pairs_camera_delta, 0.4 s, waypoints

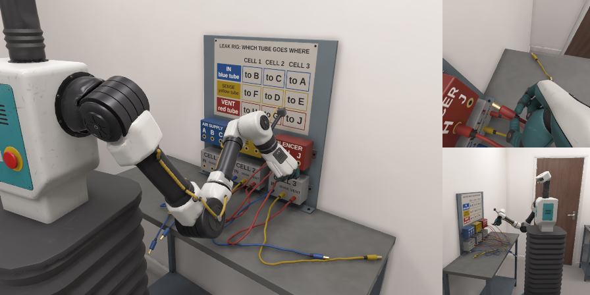R 204 85 1057, 12 52 84, 72 54 -44, 2, tips 18 34 107, 18 57 108, 6 45 62, -10 43 56, -22 42 51. Base. Camera 636, 1 -93 -36

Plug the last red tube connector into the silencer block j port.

position x=+5 y=+11 z=+12 rotation rx=+0.1 ry=-0.3 rz=+0.0 grip=-2 thumb thumb_x=+1 thumb_y=+4 thumb_z=-2 index index_x=+1 index_y=-4 index_z=-2 middle middle_x=+0 middle_y=+0 middle_z=+1 ring ring_x=+0 ring_y=+0 ring_z=+0 little little_x=+1 little_y=-1 little_z=+1 | base forward=+0 left=+0 turn_left=+0.0
